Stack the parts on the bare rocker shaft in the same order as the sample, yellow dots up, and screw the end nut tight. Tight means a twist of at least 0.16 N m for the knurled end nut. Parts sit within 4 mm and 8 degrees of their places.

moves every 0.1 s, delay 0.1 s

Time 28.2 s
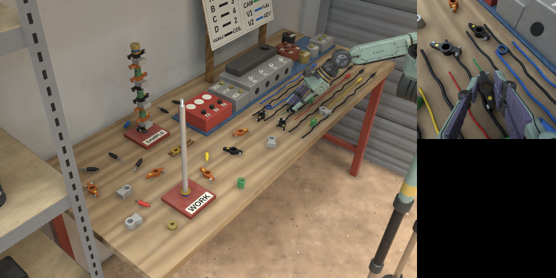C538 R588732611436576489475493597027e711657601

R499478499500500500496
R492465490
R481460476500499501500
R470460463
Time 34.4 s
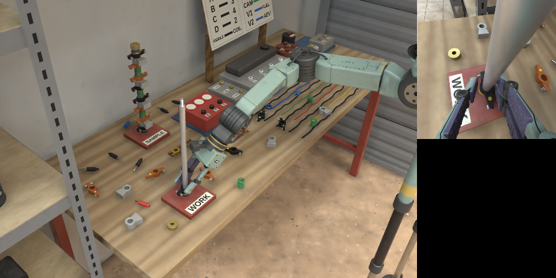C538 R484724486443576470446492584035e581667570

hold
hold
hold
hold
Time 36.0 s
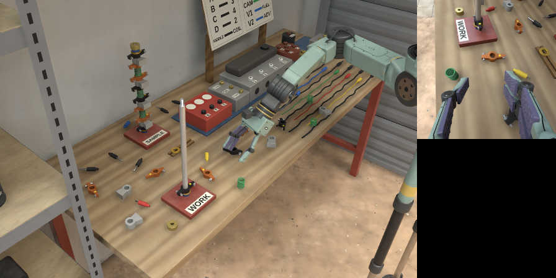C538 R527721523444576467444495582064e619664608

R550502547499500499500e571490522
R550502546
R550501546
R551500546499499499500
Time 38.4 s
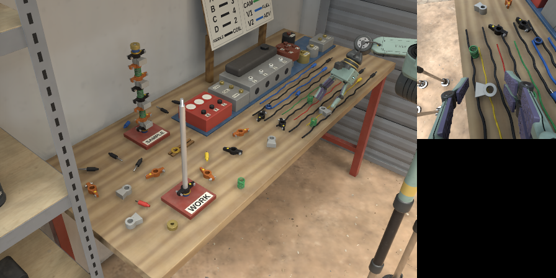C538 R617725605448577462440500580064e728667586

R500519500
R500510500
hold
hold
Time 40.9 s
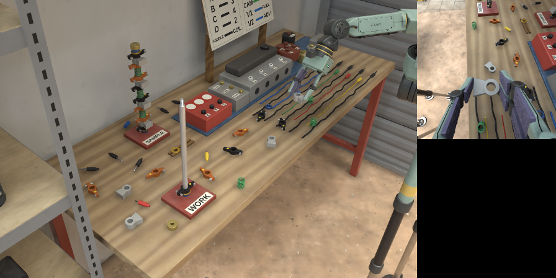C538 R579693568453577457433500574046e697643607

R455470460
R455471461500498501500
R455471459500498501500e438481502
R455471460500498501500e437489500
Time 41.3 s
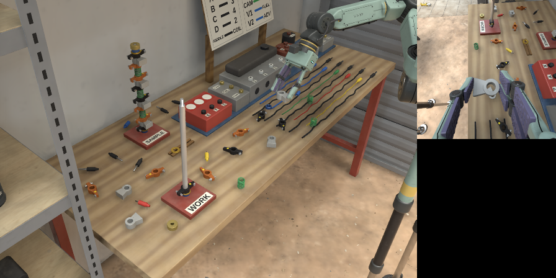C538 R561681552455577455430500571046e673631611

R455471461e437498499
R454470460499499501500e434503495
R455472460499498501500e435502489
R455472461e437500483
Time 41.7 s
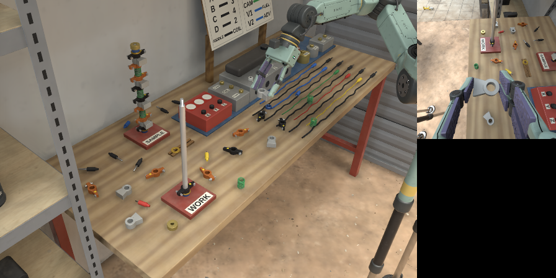C538 R542669535456577454428500570046e646629610

R454471461500499501500e438499477
R455473461500499501500e443496472
R454472460500499501500e442500468
R454473460e445498463
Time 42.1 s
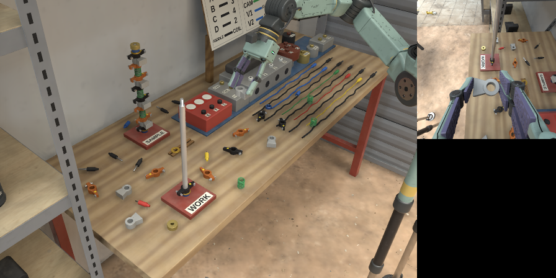C538 R524657518457577452426501567046e620629601

R454473461500499501500e449497458
R453473461e450500453
R454475461e455499449
R454476460500500501500
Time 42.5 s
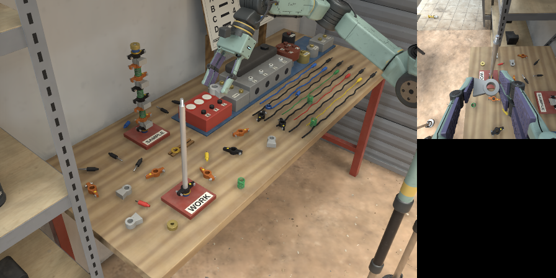C538 R505646502458577452425501566046e598628584

R458480464500499501500
R466487472
R478494484
R489498494
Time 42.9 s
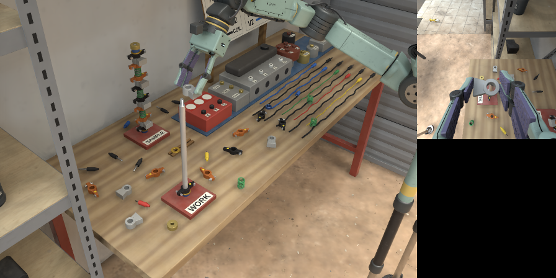C538 R488638487459577451424501565046e584626561

R497500501500500501500
R500500502
hold
R499506501
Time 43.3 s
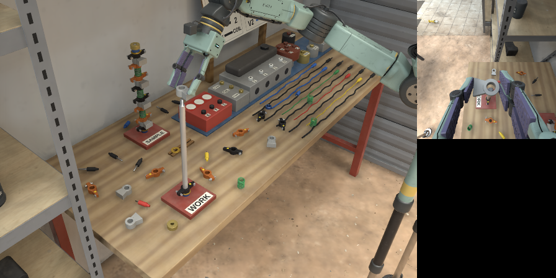C538 R486637485458577451424500565046e583626558

R499517501
R499526502
R500526502
R500533501
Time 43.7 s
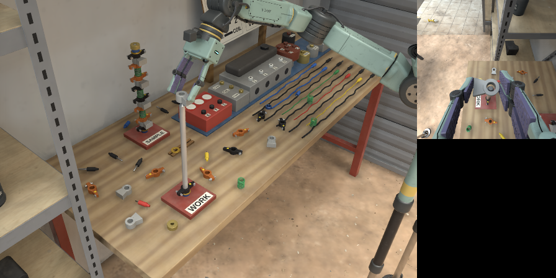C538 R485643485459577451424500565046e582629560

R500549501501500500500
R499563501
R500567501
R500566501
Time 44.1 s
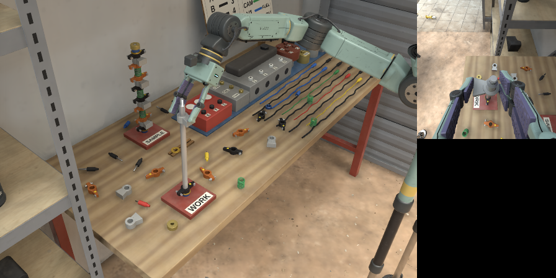C538 R485662485458577451424500565046e582637566

R500565501500499500500
R500566501
R500567501
R500566501
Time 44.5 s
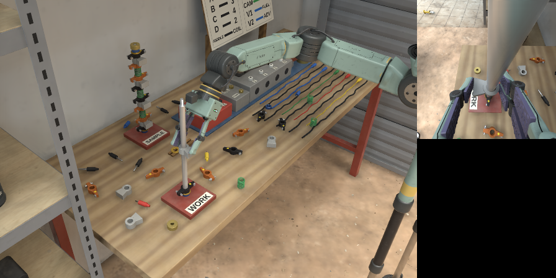C538 R485689485459577450423500564046e582650571

R500565501
R500555501
R500538501
R500517501
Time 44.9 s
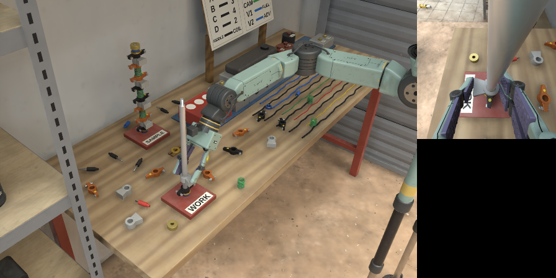C538 R485715485459577450423500564046e581663572

hold
hold
hold
R500500501500500500518
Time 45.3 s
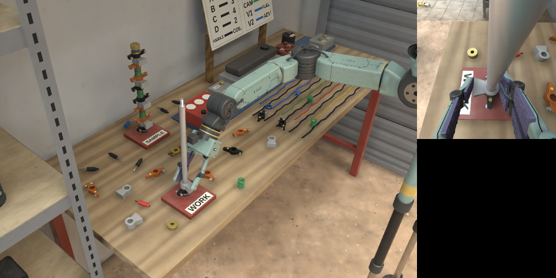C538 R485720485459577451423500564046e581665572

hold
hold
hold
hold
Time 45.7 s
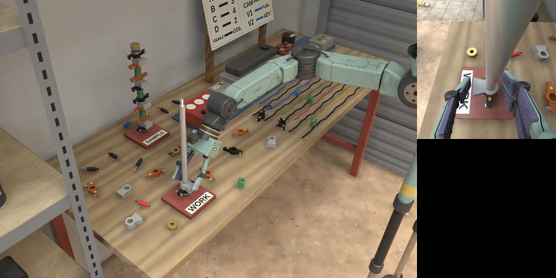C538 R485720486459577451423500564061e581665572

hold
R501498501
R504490505
R510481513
R521481527
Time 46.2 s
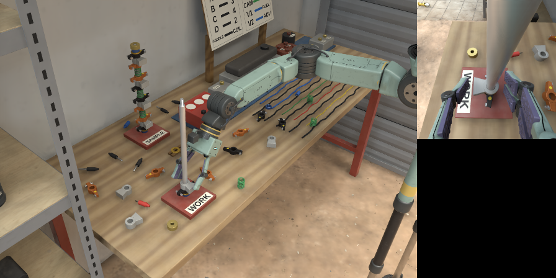C538 R486718486459577451423500564064e582665573

R530488541
R533495550500500500500
R530499552501500501500
R528501554
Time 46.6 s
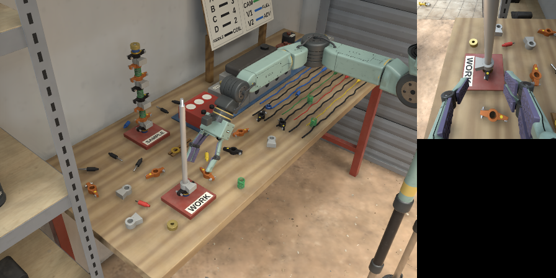C538 R497713501458576451423499564064e593661588

R528503555
R527504555500500500500
R527506555500500501500
R527506556501500501500
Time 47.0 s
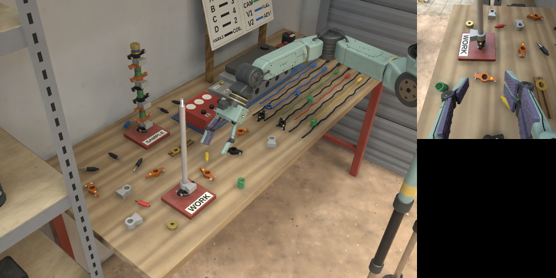C538 R508713523457576452424497565064e610663603

R527506555
R526505554501501500500
R526506554501501500500
R527507554502501500500
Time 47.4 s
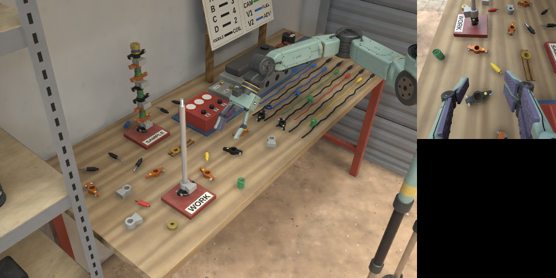C538 R520716546455576453424495565064e630666612

R526509552
R521512541501501500500
R514514528501501501500
R507511513
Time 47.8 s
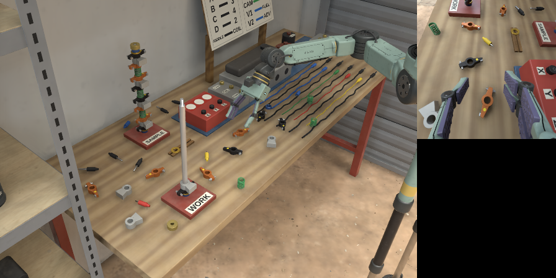C538 R530719567454576455425494566064e646670616

hold
hold
hold
R499513500500500499478
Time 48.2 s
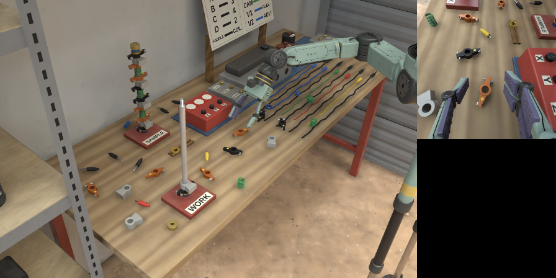C538 R532722570453576456426493567064e649672616

R499525500
R500527500
R500518500
R501509500
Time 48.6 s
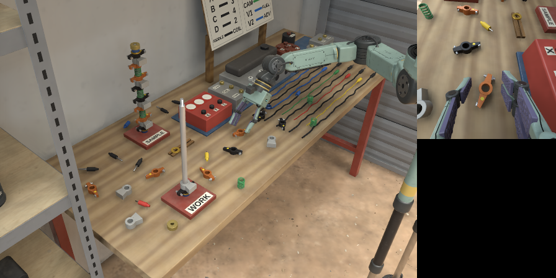C538 R531729570454577455426494567051e648676615

hold
hold
hold
R500500500500500500482
hold
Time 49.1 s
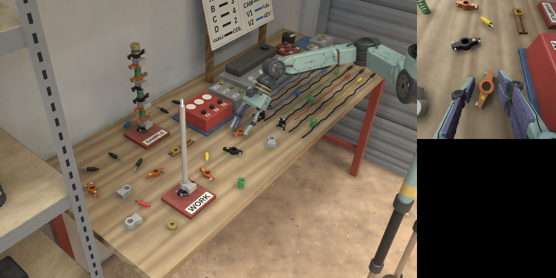C538 R532732570453577456426493567042e648677615

hold
hold
hold
hold
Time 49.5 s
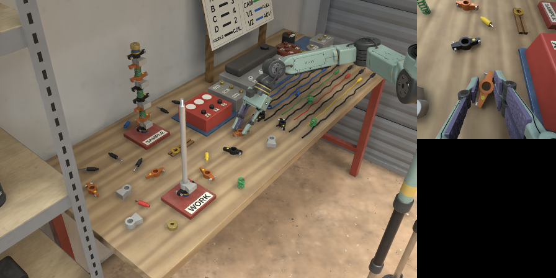C538 R532732570454577456426493567027e648677615

hold
R500500500500500500496
R499492500
R499478499
R495461491501500500500
R488450480
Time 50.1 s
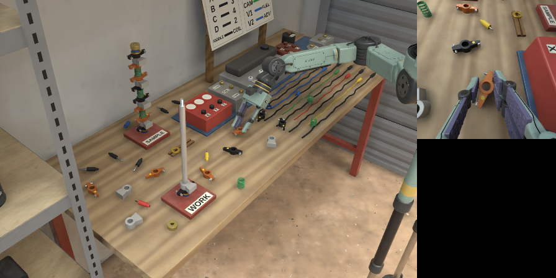C538 R531728570453577456426493567027e648675615

R480446470502501499500
R476445464502501498500
R474448463502501498500
R473448464501501499500
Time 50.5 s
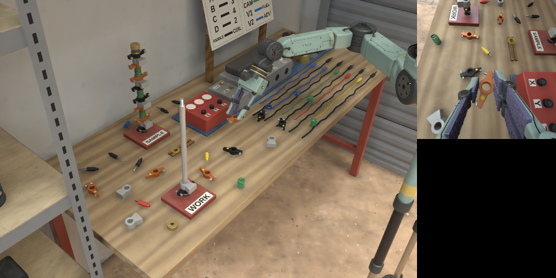C538 R524707559454579458426493567027e638660614

R472449464502501499500
R471449463502500499500
R470449462502499498500
R470450464502499498500
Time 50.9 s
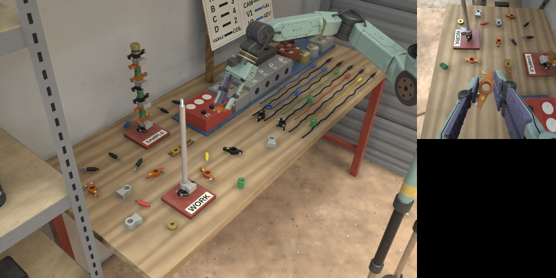C538 R513686544456581461427493568027e621645607

R469450463502498499500
R469452462502497500500
R470453461501495500500
R470452459500494500500
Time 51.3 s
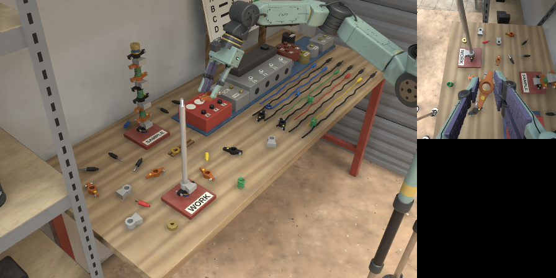C538 R500666529460583462424493565027e604634593

R473457457499492501500
R475459452498490502500
R479464448497489503500
R484468443495488504500
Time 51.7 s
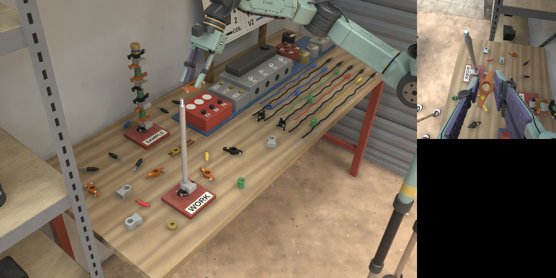C538 R489648511465583456417494556027e589628572

R491478448495489504500
R495489458495490504500
R498496473496493503500
R499499488
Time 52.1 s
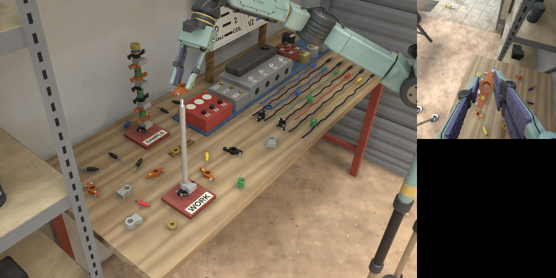C538 R484638490469578446409493542027e580627553

R500499497
hold
hold
R500511501
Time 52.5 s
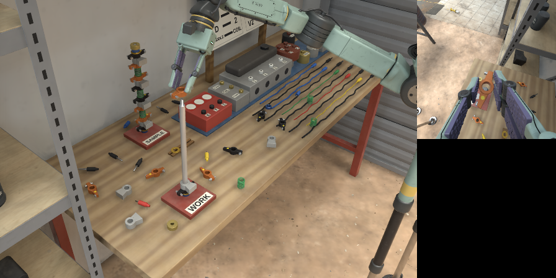C538 R484638487469576443408493540027e580628552

R500523501
R500528501499500499500
R500528501
R500538500
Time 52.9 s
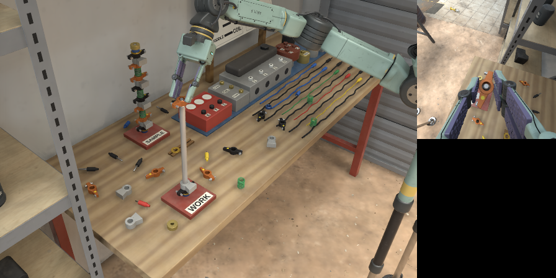C538 R484646487470576443408493540027e580631556

R500553500
R500560500
R500560501
R500561500
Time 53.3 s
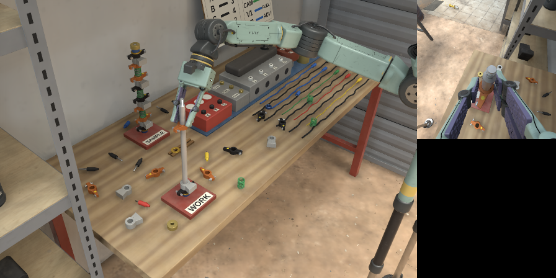C538 R484668487470576443408494540027e579641563

R500560500
R500560501
R500561501500499500500
R500560500
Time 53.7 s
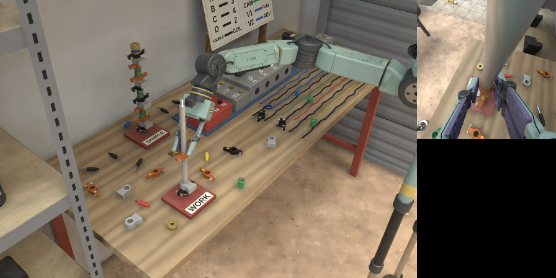C538 R484693487470576443408494539027e580654568

R500557500
R500542500
R501525500
R501510501
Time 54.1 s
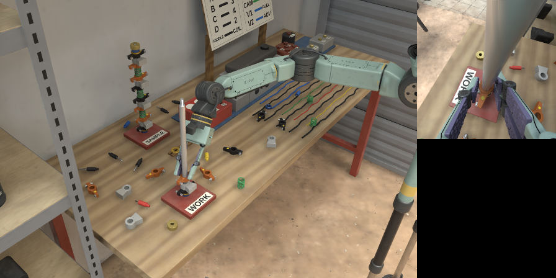C538 R484713487471576442408494539027e580666569

hold
R500500500
hold
R500500500501500500516
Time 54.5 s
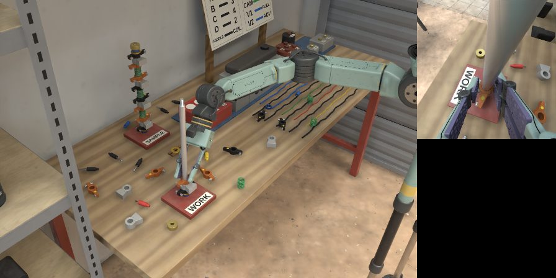C538 R484715487470576442408494539027e580667569

hold
hold
hold
R501498501
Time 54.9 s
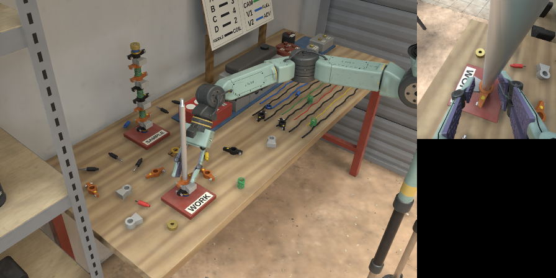C538 R484715487470577443408493539043e580667569

R503489507
R507480517
R515480534500501500500
R524487549500502499500
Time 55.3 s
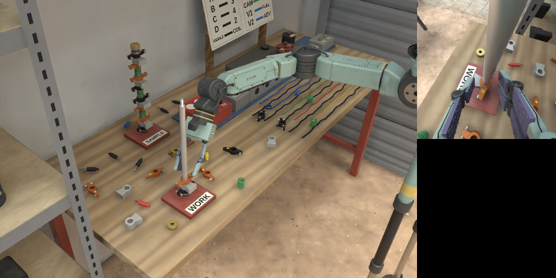C538 R486710492470577443408493539043e581665572

R532495555500502499500
R538500554500502498500
R541503550500502498500
R542505550500502498500
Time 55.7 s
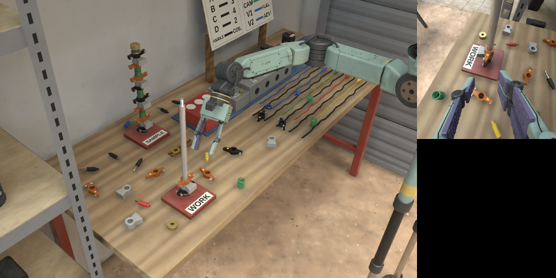C538 R500708513469577444410494542043e595663590

R544506550e549502537
R545507548500501498500
R546507548499501498500
R546507548499501498500
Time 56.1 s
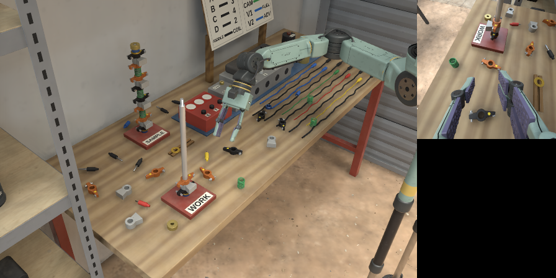C538 R518710533468578445411495545043e615664605

R545506548500501499500
R546506547500501499500
R547506548500501499500
R546505547499502498500
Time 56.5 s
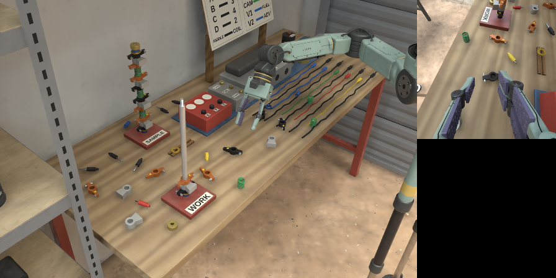C538 R537712552467577446412496547043e639667615

R545504547
R545504547499502499500
R545504547500502499500
R545503547500502499500
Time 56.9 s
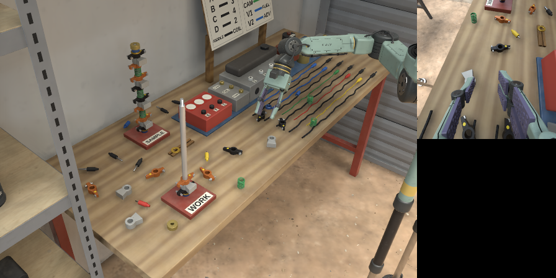C538 R555714571466577446414497550043e663671617

R546503548500502499500
R545503548499503499500
R545503548499503499500
R546502549499503499500
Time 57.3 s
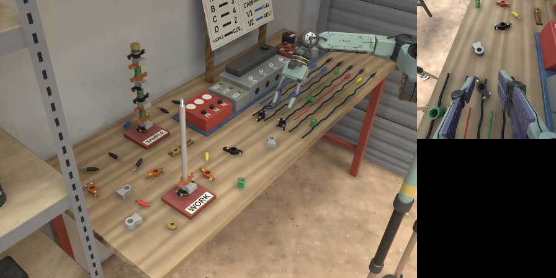C538 R574715591464577447416498554043e683673613

R545502547500503499500
R544502548500504499500
R545502549500504499500
R544503548500504499500
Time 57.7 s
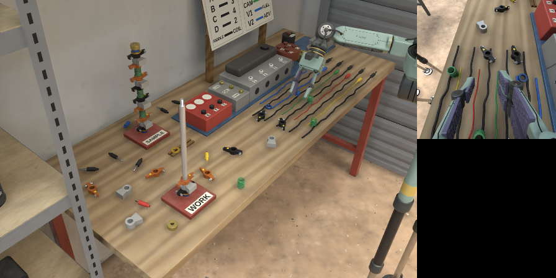C538 R593716610462577449419499558043e698674608

R534506537499504499500
R524508526499504499500
R512507514
R504503505
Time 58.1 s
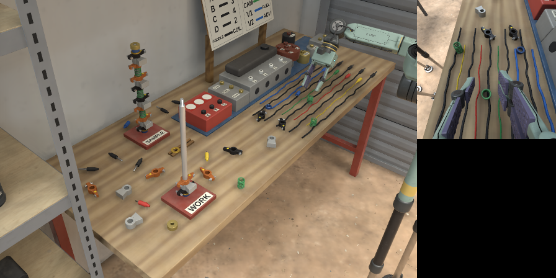C538 R606718624460576450422500563043e705675604

hold
hold
R500518500501500500495
R500534500
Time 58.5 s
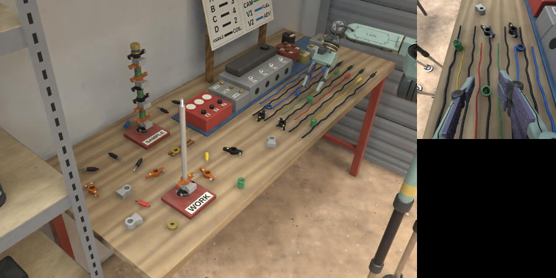C538 R606718625460577450422500563043e705675604

R500535500
R499522500e499508499
R500510500e499500501
hold
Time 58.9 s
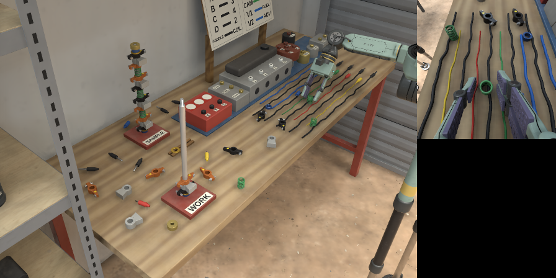C538 R606731625460577450422500563038e704681603

hold
hold
R500500500500500500482
hold
hold
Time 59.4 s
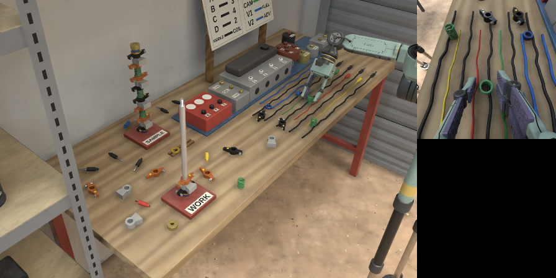C538 R606731625460577450422500563036e705680603

hold
hold
R500500500500500500497
hold
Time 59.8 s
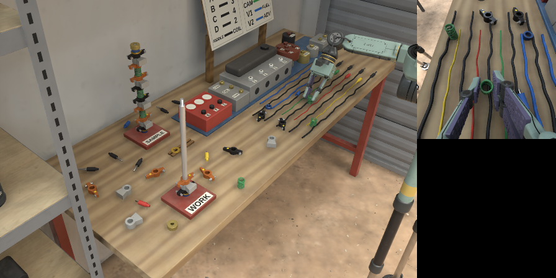C538 R606731625460577450422500563022e704680603

hold
R500492499
R499478498500501500500
R492465490499505500500
R479459475499510500500
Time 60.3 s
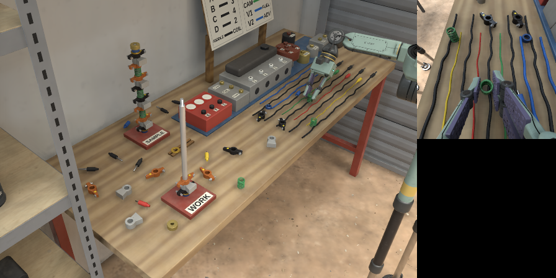C538 R606727624460577450422500563021e705678603

R468460462499513500500
R462463456500514500500
R461466456500513501500
R460468456499512501500
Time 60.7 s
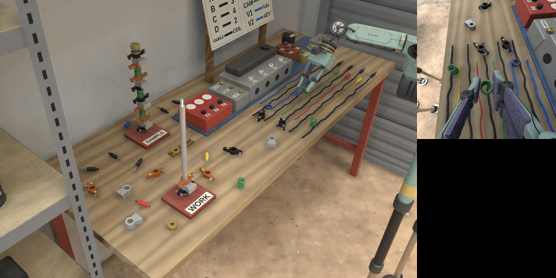C538 R594711611452577458434500575021e707671603

R458468454499512501500
R458470455499512501500
R457470454500511501500
R457470455500511501500
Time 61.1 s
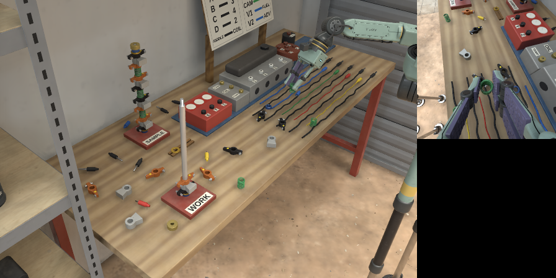C538 R578698593446577466448500585021e701660607

R457470455500510501500
R456470455499509501500
R456470455499509501500
R456470455500509501500e443461500
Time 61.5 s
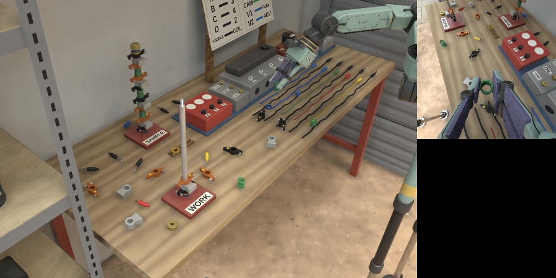C538 R560686574441577474460500592021e684641611

R457470455500508501500e439480501
R456470455500508501500e432492500
R456470455500507501500e429497496
R457471455500507501500e429497490
